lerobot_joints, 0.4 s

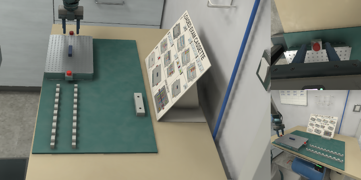R joints -44 38 -5 97 4 45 -51, 468 351 63, 0 0 -100, 100 -2 0, 50. Torso joints 579. Base. Camera 492 -1229 949, 16 78 -61, 99 -12 10
{"j1.pos": -44.2, "j2.pos": 37.8, "j3.pos": -4.9, "j4.pos": 97.0, "j5.pos": 4.2, "j6.pos": 45.2, "j7.pos": -51.5, "grip.pos": 46, "t1.pos": 578.8, "forward.pos": 0.0, "left.pos": 0.0, "turn_left.pos": 0.0}

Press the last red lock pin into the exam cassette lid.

{"j1.pos": -44.1, "j2.pos": 35.2, "j3.pos": -4.9, "j4.pos": 96.5, "j5.pos": 3.8, "j6.pos": 48.4, "j7.pos": -51.2, "grip.pos": 46, "t1.pos": 578.8, "forward.pos": 0.0, "left.pos": 0.0, "turn_left.pos": 0.0}
